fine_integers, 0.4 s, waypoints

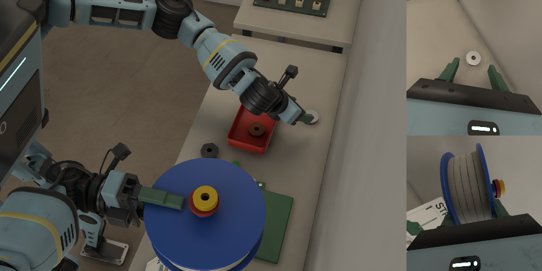R 537 -104 346, 100 6 0, 0 -1 100, 62. L 674 398 76, 45 54 -71, 77 -64 -1, 66. Base. Camera 717 -392 1020, -23 54 -81, 95 32 -5
53703,-10414,34599,11842,12484,12575,6186,67373,39800,7570,-23932,-11108,-9802,6600,0,0,0

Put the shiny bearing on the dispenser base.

53648,-10414,34880,11690,12317,12683,2185,68985,40628,6678,-22141,-13366,-9134,6600,8,18,-1
